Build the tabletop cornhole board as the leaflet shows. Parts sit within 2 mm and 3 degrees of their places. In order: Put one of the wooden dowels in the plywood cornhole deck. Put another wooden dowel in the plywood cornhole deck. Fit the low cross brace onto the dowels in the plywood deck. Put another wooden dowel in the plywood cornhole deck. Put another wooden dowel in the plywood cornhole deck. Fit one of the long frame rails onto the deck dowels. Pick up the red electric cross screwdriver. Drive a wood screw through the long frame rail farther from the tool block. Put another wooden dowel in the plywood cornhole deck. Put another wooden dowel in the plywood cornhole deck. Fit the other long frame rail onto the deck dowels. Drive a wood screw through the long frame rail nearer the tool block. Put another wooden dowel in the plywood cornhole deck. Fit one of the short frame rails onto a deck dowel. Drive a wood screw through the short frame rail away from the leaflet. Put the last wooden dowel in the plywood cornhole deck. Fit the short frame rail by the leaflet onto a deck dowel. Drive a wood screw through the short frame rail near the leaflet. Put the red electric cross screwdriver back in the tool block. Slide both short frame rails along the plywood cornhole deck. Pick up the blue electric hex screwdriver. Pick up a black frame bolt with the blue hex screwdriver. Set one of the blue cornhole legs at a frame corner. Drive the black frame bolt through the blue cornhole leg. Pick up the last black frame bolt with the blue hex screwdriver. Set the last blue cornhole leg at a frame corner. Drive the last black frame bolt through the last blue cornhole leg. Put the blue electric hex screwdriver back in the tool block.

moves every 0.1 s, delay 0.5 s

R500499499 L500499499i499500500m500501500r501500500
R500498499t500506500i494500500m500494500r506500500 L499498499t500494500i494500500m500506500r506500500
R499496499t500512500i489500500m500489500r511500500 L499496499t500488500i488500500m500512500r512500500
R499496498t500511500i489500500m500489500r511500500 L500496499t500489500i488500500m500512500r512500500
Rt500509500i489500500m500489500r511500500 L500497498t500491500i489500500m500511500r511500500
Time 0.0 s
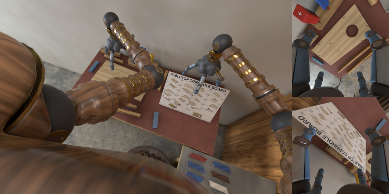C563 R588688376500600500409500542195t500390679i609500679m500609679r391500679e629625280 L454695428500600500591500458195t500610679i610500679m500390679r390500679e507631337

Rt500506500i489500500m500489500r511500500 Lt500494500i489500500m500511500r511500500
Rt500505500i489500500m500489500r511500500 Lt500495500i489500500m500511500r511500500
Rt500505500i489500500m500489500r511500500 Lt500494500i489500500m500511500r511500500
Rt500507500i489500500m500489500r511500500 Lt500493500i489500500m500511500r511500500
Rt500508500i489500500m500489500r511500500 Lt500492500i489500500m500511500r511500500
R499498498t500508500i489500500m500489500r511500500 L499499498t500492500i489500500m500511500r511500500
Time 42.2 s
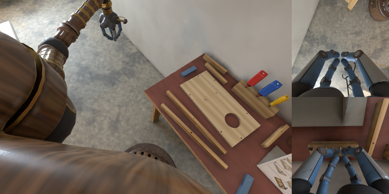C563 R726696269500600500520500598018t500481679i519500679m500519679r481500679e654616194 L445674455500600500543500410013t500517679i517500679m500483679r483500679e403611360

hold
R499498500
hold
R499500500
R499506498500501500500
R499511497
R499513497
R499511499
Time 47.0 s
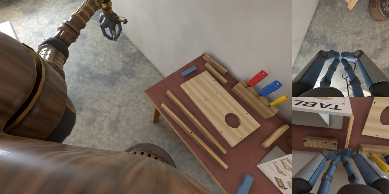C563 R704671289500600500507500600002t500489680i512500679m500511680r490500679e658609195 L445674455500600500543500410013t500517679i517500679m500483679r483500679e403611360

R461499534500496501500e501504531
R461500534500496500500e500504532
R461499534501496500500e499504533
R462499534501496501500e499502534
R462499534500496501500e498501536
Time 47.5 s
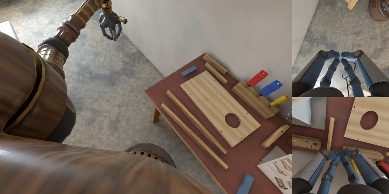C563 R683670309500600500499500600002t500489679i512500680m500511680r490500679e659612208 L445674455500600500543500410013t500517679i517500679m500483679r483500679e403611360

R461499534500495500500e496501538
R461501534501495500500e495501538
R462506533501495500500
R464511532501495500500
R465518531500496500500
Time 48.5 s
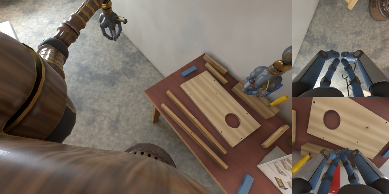C563 R641676348500600499482501598002t500489679i512500680m500511680r490500679e654616245 L445674455500600500543500410013t500517679i517500679m500483679r483500679e403611359

R485530513501497500500
R494523505
R499513500
hold
hold
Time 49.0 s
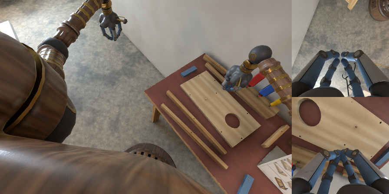C563 R626695363500600499474501597002t500489679i512500680m500511680r490500679e645621260 L445674455500600500543500410013t500517679i517500679m500483679r483500679e403611359

hold
R500499499
hold
hold
hold
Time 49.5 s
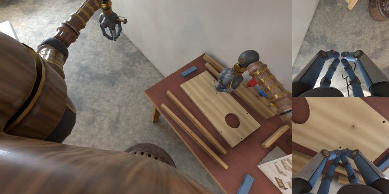C563 R624701364500600500473500596002t500489679i512500680m500511680r490500679e643624261 L445674455500600500543500410013t500517679i517500679m500483679r483500679e403611359

hold
hold
R502500498
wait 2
R500499498
hold
R500500499
R500506498
R500513498
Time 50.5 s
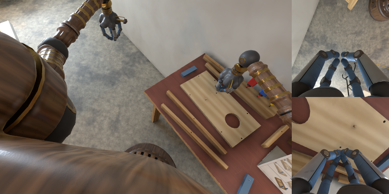C563 R624701364500600500473500596002t500489679i512500680m500511680r490500679e643624261 L445674455500600500543500410013t500517679i517500679m500483679r483500679e403611359

R500514498
R500510498501500500500
R500505498
hold
R500501499
R500503499
R500504499
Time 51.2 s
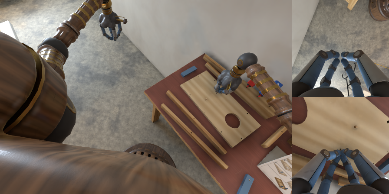C563 R624706364500600500473500596002t500489679i512500680m500511680r490500679e641627260 L445674455500600500543500410013t500517679i517500679m500483679r483500679e403611359

R501505498
R501505498
hold
hold
R501504497
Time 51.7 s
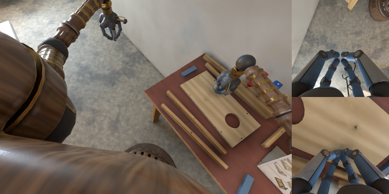C563 R624708364500600501473499596002t500490679i512500680m500511680r490500679e641627261 L445674455500600500543500410013t500517679i517500679m500483679r483500679e403611359

hold
R501500497
R501493497e503494503
R501486498
R501483499t499505498i494500497m501488494r505500497
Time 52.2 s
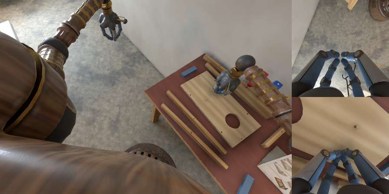C563 R624708364500600501473499596002t500490678i512501680m500512680r490501679e641627261 L445674455500600500543500410013t500517679i517500679m500483679r483500679e403611359

R499487498
R500493498
hold
hold
hold
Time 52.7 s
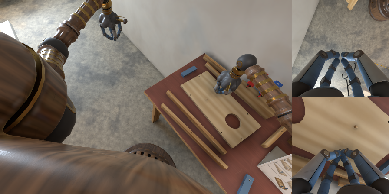C563 R624704364500600501473500596002t500490679i512501680m500512680r489500679e643625260 L445674455500600500543500410013t500517679i517500679m500483679r483500679e403611359

Rt499507496i493500496
R500499499
hold
hold
R500506499
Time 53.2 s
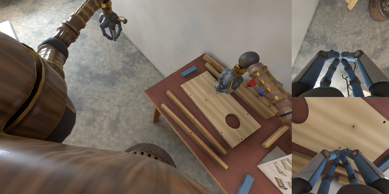C563 R624702363500600500473500596002t500489680i512500680m500511680r490500679e643625260 L445674455500600500543500410013t500517679i517500679m500483679r483500679e403611359

R500512499
R500512499
R501509499
R501505499500500500500
hold
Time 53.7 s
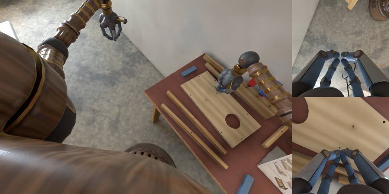C563 R624704364500600500473500596002t500490679i512500680m500511680r490500679e643625260 L445674455500600500543500410013t500517679i517500679m500483679r483500679e403611359

R500499499
hold
hold
hold
R501501499
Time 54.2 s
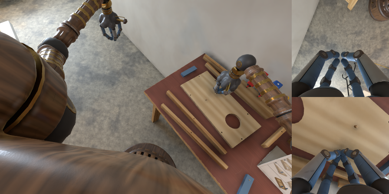C563 R624707364500600500473500596002t500490679i512500680m500511680r490500679e641627261 L445674455500600500543500410013t500517679i517500679m500483679r483500679e403611359

R501503498
R500503498
R500503498
R501503498
R501501498
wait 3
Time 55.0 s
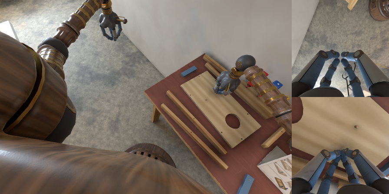C563 R624709364500600500473500596002t500490679i512500680m500511680r490500679e641627261 L445674455500600500543500410013t500517679i517500679m500483679r483500679e403611359

R500501498t499509495i490501494m502485491r508501495
R500502497t499517489i478501486m501473482r520501487
R501504497t499526482i466500475m501461470r532500477
R501505498t499529479i462500470m501458465r534500473
R499506499t500528480i461500469m500462469r535499472
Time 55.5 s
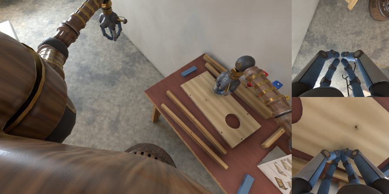C563 R624709363500600500473500596002t500490679i512500680m500511680r490500679e641627260 L445674455500600500543500410013t500517679i517500679m500483679r483500679e403611359

Rr533500473
R499507499r533501473
Rt500525482i469497476m501466473r529502477
Rt500517489i480498486m503477484r520502487
R500507499t500506496i495498497m503492495r505501497
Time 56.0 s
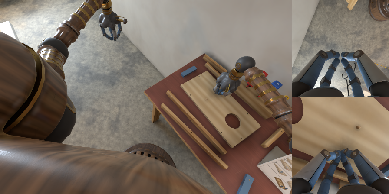C563 R625710364500600500473500596000t500491679i511501679m499508678r494499676e641628261 L445674455500600500543500410013t500517679i517500679m500483679r483500679e403612360

R500505499t500497500i506498502m503504500r494502502
R500504499t500496499i508498502m503504499r492502502
R500501498i507499501m503504499r491503502
R500494498t500497500r495502501
R500488498e503493504
R500491498
